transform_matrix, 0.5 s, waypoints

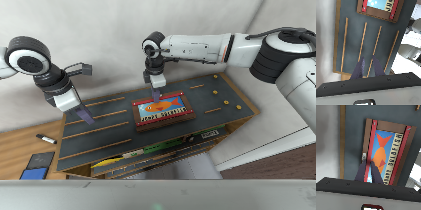R 504 11 41, 0 0 -100, -96 -27 0, 19. L 372 267 87, 0 0 -100, -80 -61 0, 30. Base. Head 0 54. Camera 142 0 488, 58 0 -81, 0 -100 0
right matrix: 0.273 -0.962 -0.002 0.504 -0.962 -0.273 0.004 0.011 -0.005 0.001 -1.000 0.041; gripper: 0.019
left matrix: 0.606 -0.795 0.004 0.372 -0.795 -0.606 0.002 0.267 0.001 -0.004 -1.000 0.087; gripper: 0.030
base: 0.000 0.000 0.000
head: -0.001 0.947

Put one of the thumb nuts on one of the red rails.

right matrix: 0.273 -0.962 -0.004 0.505 -0.962 -0.273 0.005 0.010 -0.006 0.002 -1.000 0.055; gripper: 0.031
left matrix: 0.606 -0.795 0.003 0.372 -0.795 -0.606 0.002 0.267 0.000 -0.004 -1.000 0.087
head: -0.003 0.946
